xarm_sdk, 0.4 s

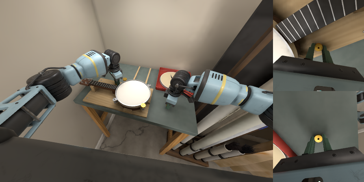R 509 -140 6, 1 0 -100, -95 32 -1, 25. L 638 218 17, -1 1 -100, 73 68 0, 25. Base. Camera 164 11 502, 65 9 -75, 14 -99 0
right.set_servo_cartesian([508.6, -139.9, 5.7, -179.4, 0.2, -108.7])
right.set_gripper_position(195)
left.set_servo_cartesian([637.6, 217.6, 17.2, -180.0, -0.5, 132.8])
left.set_gripper_position(194)
base.move(0.0, 0.0, 0.0)

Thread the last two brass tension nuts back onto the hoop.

right.set_servo_cartesian([508.1, -140.0, 4.7, -179.8, 0.0, -108.7])
right.set_gripper_position(115)
left.set_servo_cartesian([637.6, 217.5, 17.4, -180.0, -0.4, 132.6])
left.set_gripper_position(135)
